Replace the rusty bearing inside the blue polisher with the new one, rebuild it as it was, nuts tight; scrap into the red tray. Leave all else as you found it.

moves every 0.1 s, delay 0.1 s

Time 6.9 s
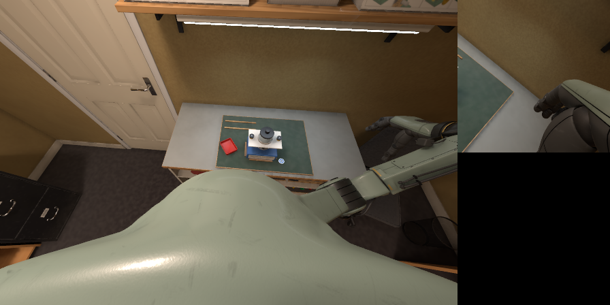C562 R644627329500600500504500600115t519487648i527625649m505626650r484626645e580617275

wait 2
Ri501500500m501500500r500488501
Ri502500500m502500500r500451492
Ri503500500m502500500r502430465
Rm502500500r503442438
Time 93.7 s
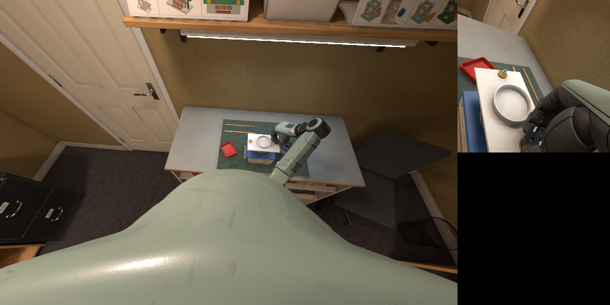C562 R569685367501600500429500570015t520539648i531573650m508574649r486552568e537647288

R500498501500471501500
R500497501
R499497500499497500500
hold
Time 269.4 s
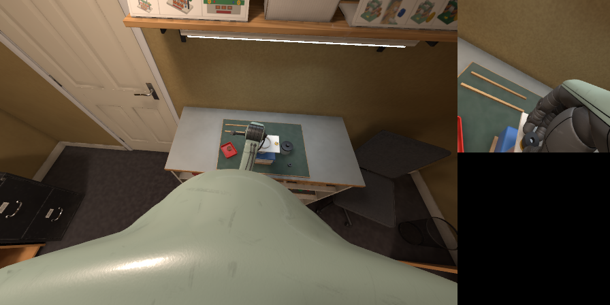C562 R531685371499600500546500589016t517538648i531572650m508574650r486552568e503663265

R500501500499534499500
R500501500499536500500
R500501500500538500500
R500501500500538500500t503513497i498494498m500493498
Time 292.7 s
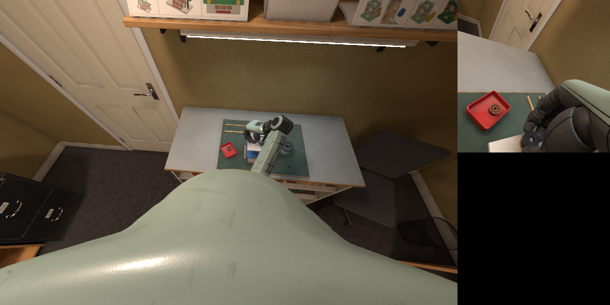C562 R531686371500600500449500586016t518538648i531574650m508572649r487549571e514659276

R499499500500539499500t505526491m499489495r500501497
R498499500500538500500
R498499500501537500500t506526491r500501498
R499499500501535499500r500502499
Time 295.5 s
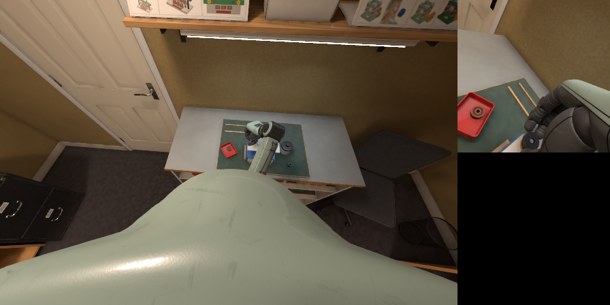C562 R531686371501600500453500589026t519533648i531579650m508578650r487549576e513659275

R501500500499458500500t500503500i500496500m501497500r500499504
R500500500499460500500t500505500i500494500m501495500
R500500500499479501500i500494500m500495500
R500500499499510501500t500504499i500497499m500499499
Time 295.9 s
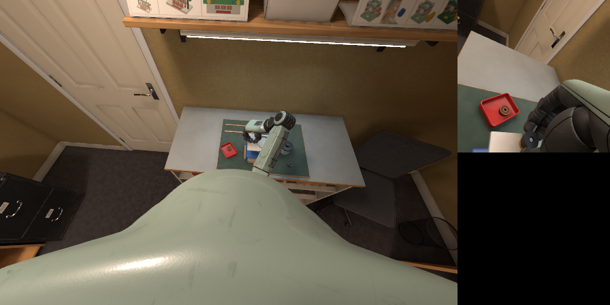C562 R531686371500600501416499554020t519535649i531575651m508574650r487548580e520654286

R499500498499532500500t501514496i499493497m499496497r500500497
R499500498499541500500t503524492i498489496m499491496
R499500499500542500500t505526491i498487495m499489495r500500496
R498500500500541500500t506526491i498486495m500488495r500500496
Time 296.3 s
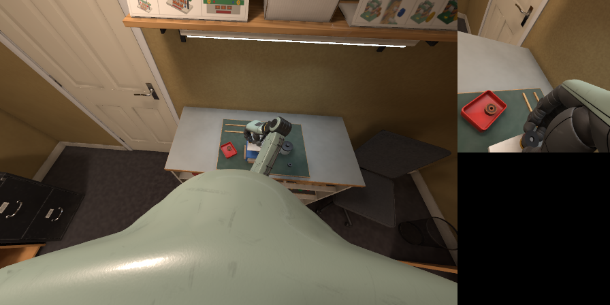C562 R531686371500600500457500590016t517538648i531574650m507573649r487548577e513660275

R498499500500539500500
R498499500500537499500r500500497
R497499500500535499500r500501497
R497499501501535500500
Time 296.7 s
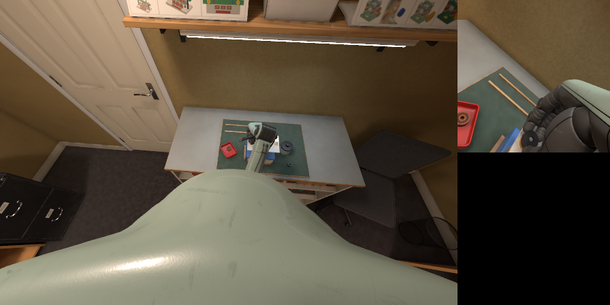C562 R531686371500600499512501599016t517538648i532573650m508572649r487549572e506662266

R497499501501535500500m499489496r500501497
R497499501500534499500
R497500502500534499500t507526491r500501497
R497500502500535500500
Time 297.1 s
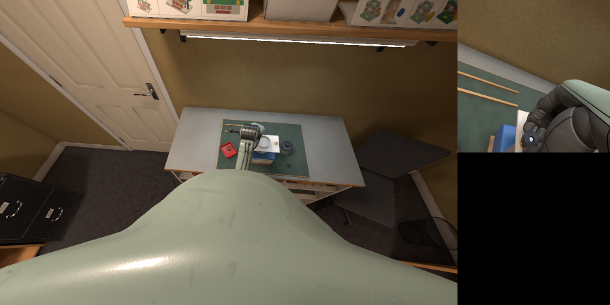C562 R531686371500600500560500580016t517538648i531573650m508572649r487550569e502663266

R497499502500537500500
R498500502499539500500t506523493i497488496m500491496r500501499
R498500503499539500500t503510498i499495499m500496499r500501500
R498499503499537499500t499500500i501500500m500501500r500500501
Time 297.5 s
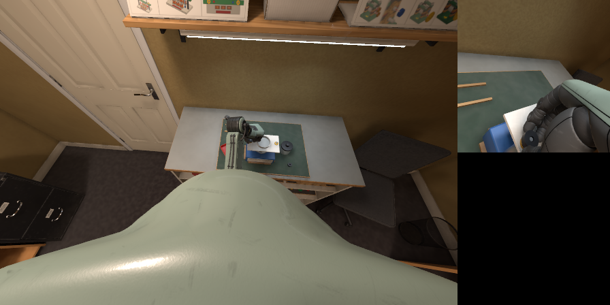C562 R531686371499600500594501535017t517537648i531574650m508572649r487551567e500660276

R499499502500525499500i501501500r500499501
Rt501500500
Rt502500500i499501500m500500499
Rt502499500i500503500m500501500
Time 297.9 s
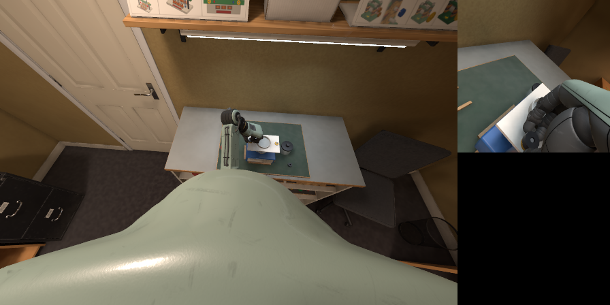C562 R531686371500600501599500514020t516535649i532575650m507575649r487550568e499658282

R499500501t502498499m500502500
R499500501499493500500i500502500
R499500500499479500500t501500500
R500500499500467500500t500501500m500500499
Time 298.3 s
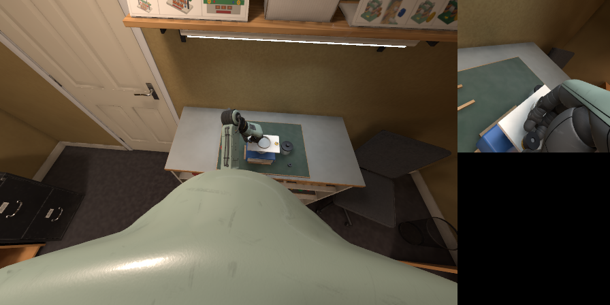C562 R530686371500600499596500528024t518533648i532577650m507577650r487550568e500659278

R501500499501462500500
R501500499501462500500
R501500499501464500500m500501501r500499504
R500500500500465500500t501500501i499501500r500499506
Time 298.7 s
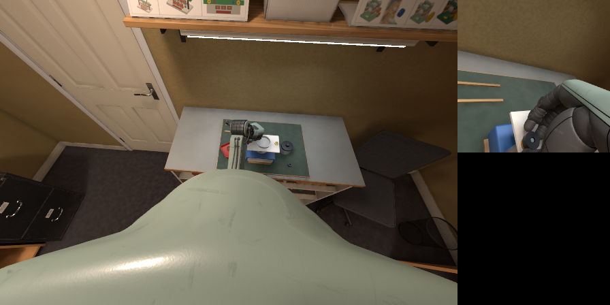C562 R530686371500600500566500575024t518534648i532577650m507577649r487550569e502662268

R500500500500465500500m501501501r500499507
R501500500501466501500r500499506
R501500499501466501500t501500500
R501500500500466500500
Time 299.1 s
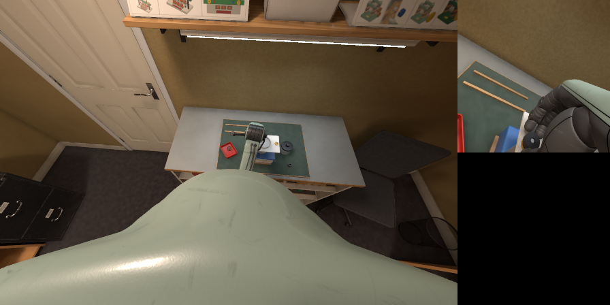C562 R530686371500600500519500598025t519534649i531578650m508578650r487548578e505663266

R501500500500465500500r500500501
R501500501500464501500r500500501
R501500500500463501500m500501500r500500501
R501500500500461500500r500500501
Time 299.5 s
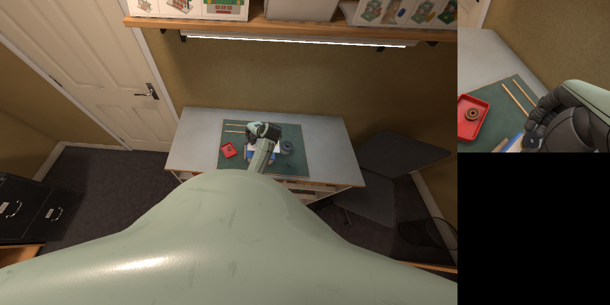C562 R531686371500600500465500593025t520534649i531578650m508578650r487548579e511660272

R501500500499459500500m500499500
R501500500499459501500i500496500m500495500
R500500501499461501500i500495500
R500499500499484500500i500495500m500495500
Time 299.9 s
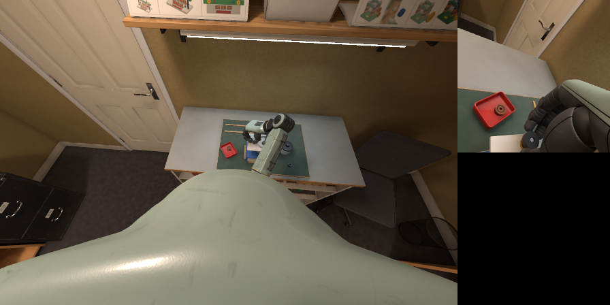C562 R531686371500600501417500556022t520534649i531575650m508575650r487548579e520654286

R500499499499516500500t500502500i500499500m500499500
R499500498499536500500t501513497i499495498m499495498r500500498
R499500498500541500500t502523493i498490496m499491495r500500496
R500500499501541500500t503526491i498488496m499488494
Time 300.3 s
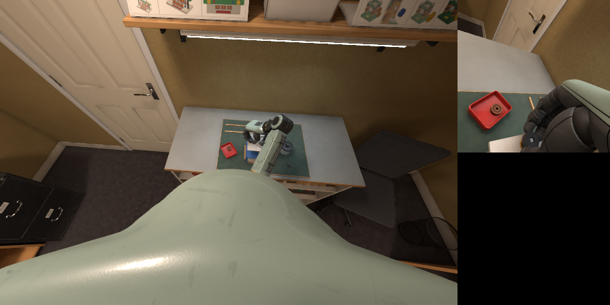C562 R531686371500600499446501584017t518538648i531574649m508573650r487548577e515659277

R500499500501540500500i498488496r500500496
R499499501500539500500t504525492i498487496m500487495r500500497
R499499501500537500500r500500497
R499499500501535499500t504525491r500501497
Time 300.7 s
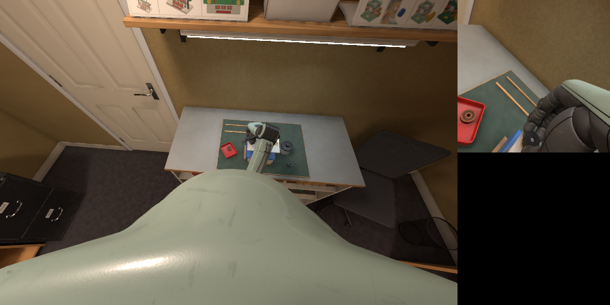C562 R531686371499600499502501600015t519538648i531573650m508573650r487548573e507662267

R499500500500534499500r500501497
R499500501500533500500
R499500501500534500500m499487494r500501497
R499499501500534499500
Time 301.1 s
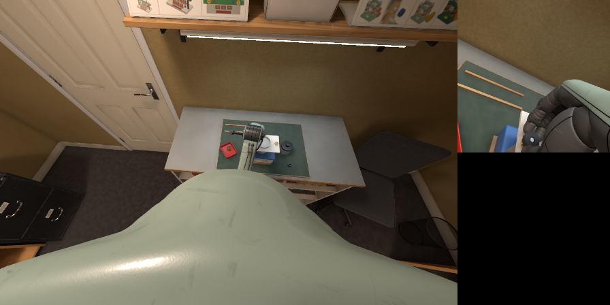C562 R531686371499600500552500586015t519538648i531573650m508573650r487550569e503663265

R498500501499535499500
R499500501499537500500r499502499
R499500501499538500500t503519494i498491497m499490496r500501499
R499499501499538500500t501507498i499497499m500497499r500499500
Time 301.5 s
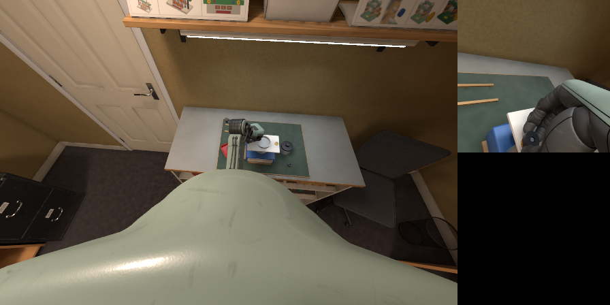C562 R530686371500600501589500545015t519538648i531573650m508573650r486552567e500661273

R499499501499532500500t500499500i500501500m501500500
R500500501499507500500m500501500r500499501
R500500500499481500500t501500500i500501500
R499500499499467500500t501500500i500501500m500501500
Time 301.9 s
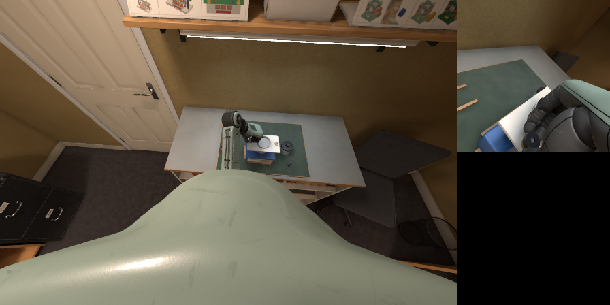C562 R531686371500600500594500533020t518536648i531574650m508574650r487550568e500660276

R500500500500462500500t501498500i500503500m500503500
R500500501500462500500i500503500
R500501500500464500500t500498499i500502500m500502499
R500501499500466500500m500500499
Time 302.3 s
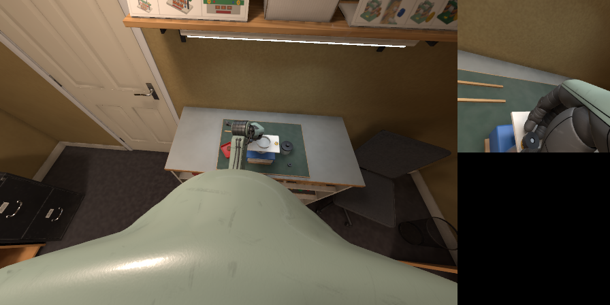C562 R530686371500600499562500579025t519533648i531578650m508577650r487550568e502662267

R501500499501466500500t499500500
R501500499501466501500t500501501m500501501r500499505
R500501499500466501500r500499506
R500501500500466500500m500501500r500498507
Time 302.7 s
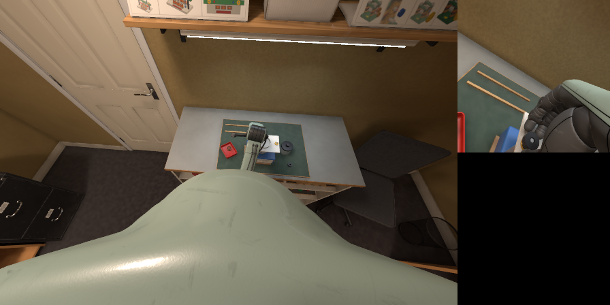C562 R530686371500600500514500599025t519534649i531578650m508578650r487549572e505663266

R501500501500466500500m500499500r500499507
R501500500499467501500t501504500i500496500m500495500
R501500500499469501500t501501500i500495500
R500500500500479500500i500495500m500494500
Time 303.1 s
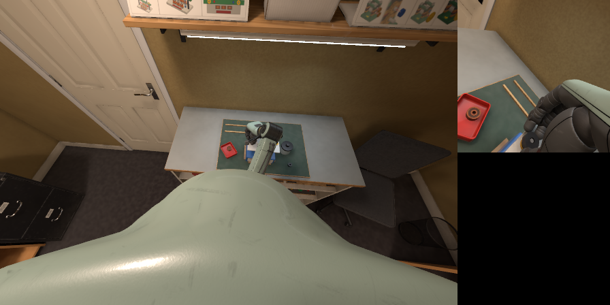C562 R531686371500600500465500594020t520535649i531575650m508575650r487548579e511660272

R500500500i500495500m500499500
Rt500509498i499497499m500497498
R500500499499500501500t501520494i498493497m500493496r500501497
Rt502525492i498491496m499490495r500500496
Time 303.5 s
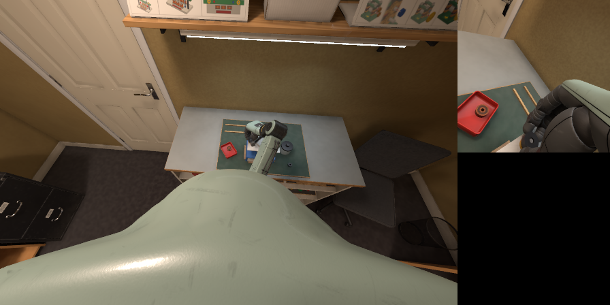C562 R531686371500600500458500591017t520537648i531573650m508573650r487548579e513660274

R500500500t502520494m500491496
R499500500500508500500t502520494m500491496r500500497
R499500500500519500500r500500497
R499499500500526500500r500500497
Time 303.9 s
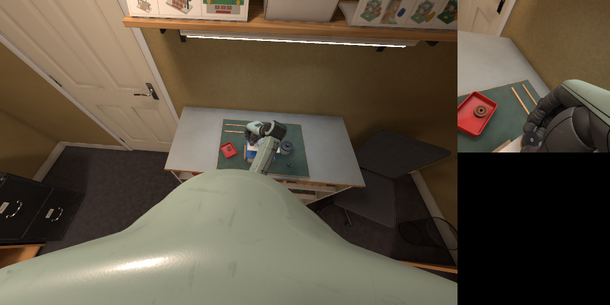C562 R531686371500600500471500596016t519537648i531572649m508573649r487548574e510661271

R499500500500530500500t503522493i498490497m499490496r500501497
R500500500500525499500t504525491i498489496m499488495r500501497
R500499500500517499500t505528490i498488496m499486494r500501497
R500499500500512500500t506528490r500501497
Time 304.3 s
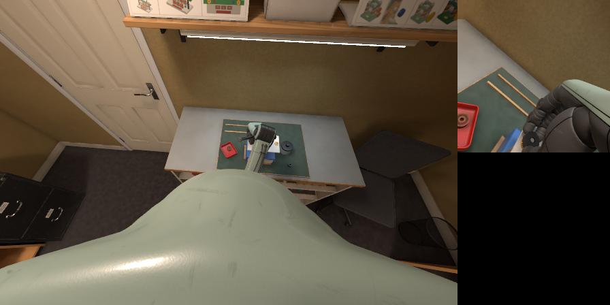C562 R531686371500600500506500600015t517538648i531572649m508573649r487549570e506662266

R500499501500510500500
R500499501500510500500t507528490r500502499
R500499500500510500500
R500499500500510500500
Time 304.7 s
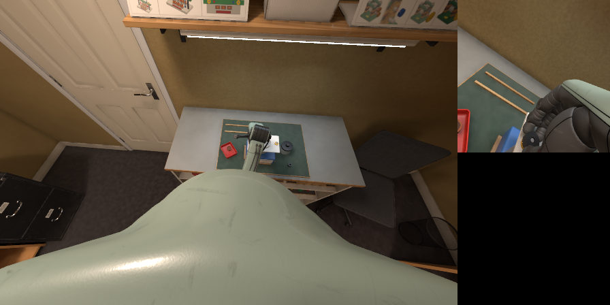C562 R531686371500600500522500598015t517538648i532572649m508573649r487551568e505663265

R500500500500510499500
R500500500500509499500
R500499500500509500500t508528489i497488495r500500499
R500500501500510500500
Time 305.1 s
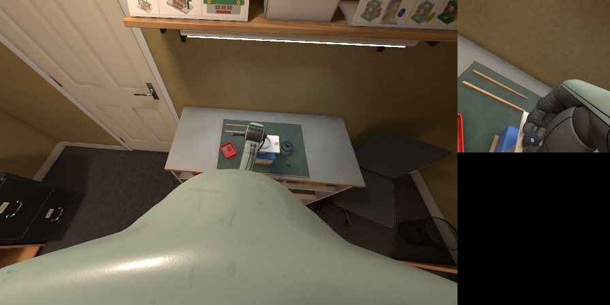C562 R531686371500600500535500594015t517538648i532572649m508573649r487552568e504663265

R500500501500511500500
R500499500500516500500
R500499500500524500500
R500500501500530500500t509528490
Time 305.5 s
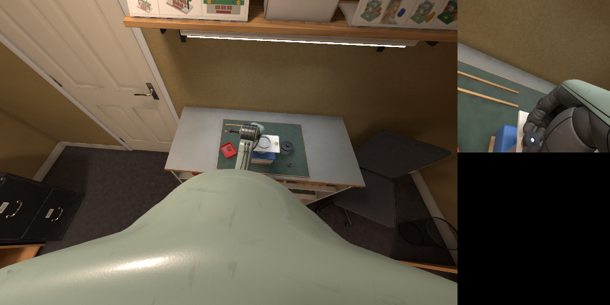C562 R530686371500600500558500582015t517539648i531572649m508573649r487552567e502663266

R500499501500532500500
R500499500500527500500
R500499500500519500500t512528490i497487496
R501499500499514500500
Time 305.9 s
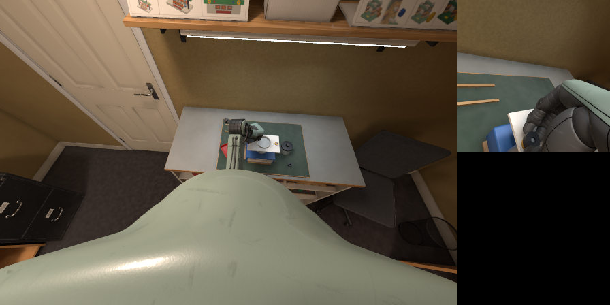C562 R530686371500600501584499554014t515539648i531571649m508573650r487552567e501661271

R500499500499512500500
R500499500500512500500
R500500500500500500500t515528489m499484493
hold
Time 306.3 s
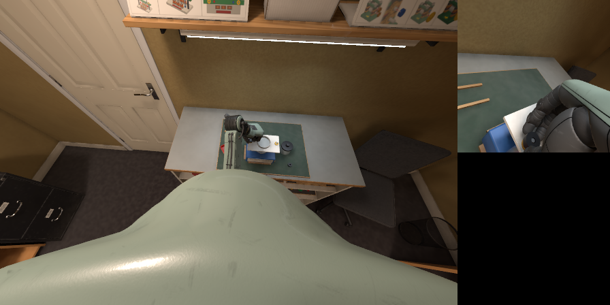C562 R530686371500600500589499545014t515538648i531570649m508573650r487552567e500661273

hold
hold
hold
Rt515527490i497488495m499485493
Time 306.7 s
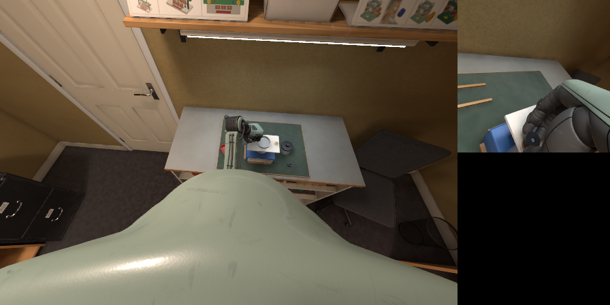C562 R530686371500600500588500547015t516538648i532571649m507573650r487552567e500661273

R500499500t507513497i498494498m500493497
Rt499500500i500500501m501500500
R500498500t500499500i500501500m500501500
hold
Rt501500499i500501499m500500499
Rt501499500i500501500m500501500
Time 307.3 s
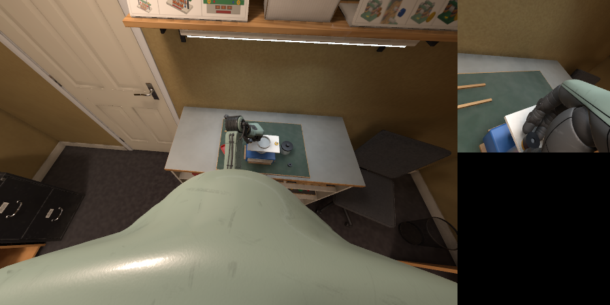C562 R530686371500600500588500547019t515536648i532573650m508576650r487552567e500661273

Rt501495500i500506500m500505500r500499501
Rt503494501i499508500m500506500r500498506
Rt503497501m500503500
Ri499502500r500499507
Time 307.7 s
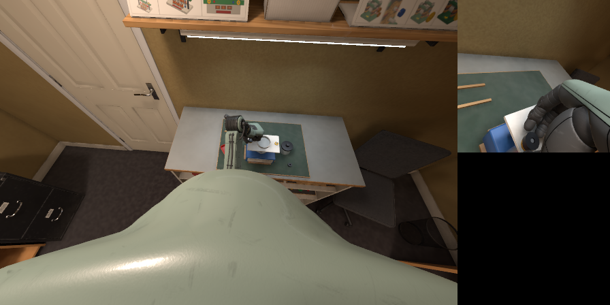C562 R530686371500600500589500546031t518531649i531581650m508581650r487550572e500661274

R501500499r500499506
Rt501501500r500499506
hold
Rm501500500
